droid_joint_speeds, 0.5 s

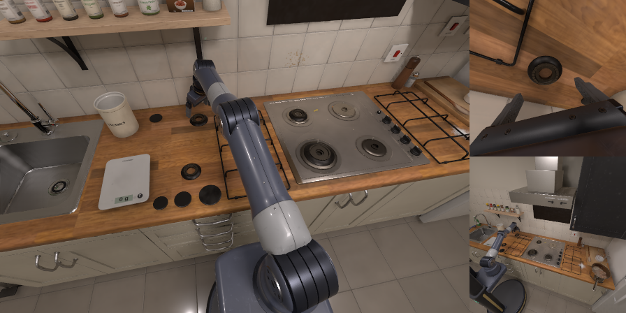R joints -11 76 15 11 72 -34, 786 181 73, 25 23 -94, -69 73 0, 106. Torso joints 566. Base. Head -10 52. Camera 16 141 675, 61 -11 -79, -17 -99 0

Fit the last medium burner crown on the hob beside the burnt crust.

[0.00, 0.06, -0.02, 0.00, -0.04, -0.01, 0.04, 0.000, 0.000, 0.000, 0.000, 0.00, 0.00]
